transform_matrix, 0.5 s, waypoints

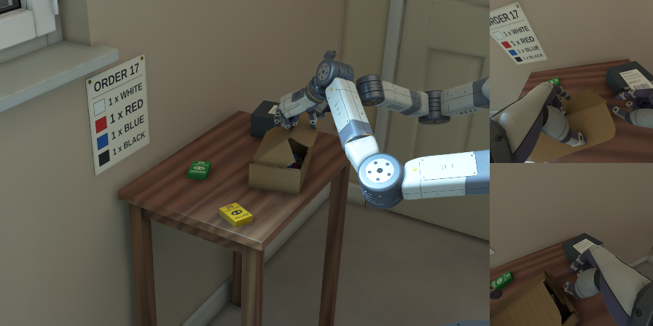R 647 -210 103, 63 40 -66, 56 -83 2, 7, tips 15 31 125, 15 62 125, 7 43 74, -10 40 66, -22 39 60. L 642 -91 149, -2 -37 -93, -100 -5 5, 56, tips 14 2 125, 15 -95 125, 7 -43 74, -10 -40 66, -21 -39 59. Base. Camera 415 1551 927, 19 -86 -48, -97 -23 2
right matrix: 0.541 0.555 0.632 0.647 0.383 -0.831 0.403 -0.210 0.749 0.024 -0.662 0.103; gripper: 0.007; thumb: 0.015 0.031 0.125; index: 0.015 0.062 0.125; middle: 0.007 0.043 0.074; ring: -0.010 0.040 0.066; little: -0.022 0.039 0.060
left matrix: 0.065 -0.998 -0.024 0.642 -0.926 -0.052 -0.375 -0.091 0.373 0.046 -0.927 0.149; gripper: 0.056; thumb: 0.014 0.002 0.125; index: 0.015 -0.095 0.125; middle: 0.007 -0.043 0.074; ring: -0.010 -0.040 0.066; little: -0.021 -0.039 0.059
base: 0.000 0.000 0.000

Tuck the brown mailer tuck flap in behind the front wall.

right matrix: 0.512 0.787 0.343 0.725 0.613 -0.615 0.496 -0.206 0.601 -0.044 -0.798 0.103; gripper: 0.006; little: -0.021 0.039 0.059
left matrix: 0.064 -0.998 -0.023 0.642 -0.925 -0.051 -0.375 -0.091 0.373 0.045 -0.927 0.148; thumb: 0.014 0.003 0.125; index: 0.015 -0.096 0.126; middle: 0.007 -0.044 0.073
